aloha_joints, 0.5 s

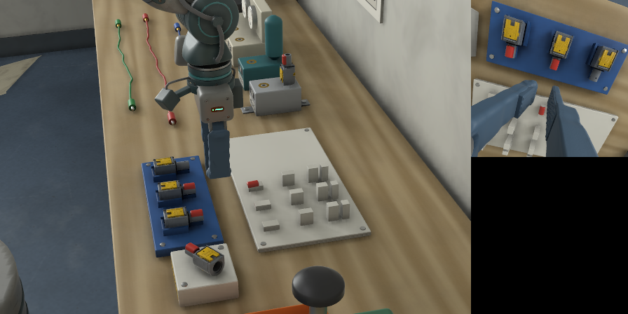R joints -21 17 113 0 51 11, 468 167 66, 0 -1 -100, -17 98 -1, 20. Torso joints 19. Base. Camera 525 -847 681, -2 86 -51, 100 0 -5
[-0.366, 0.289, 1.970, -0.005, 0.886, 0.195, 0.23, 0.019, 0.000, 0.000, 0.000]

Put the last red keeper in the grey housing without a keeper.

[-0.361, 0.457, 1.768, 0.001, 0.916, 0.195, 0.23, 0.019, 0.000, 0.000, 0.000]
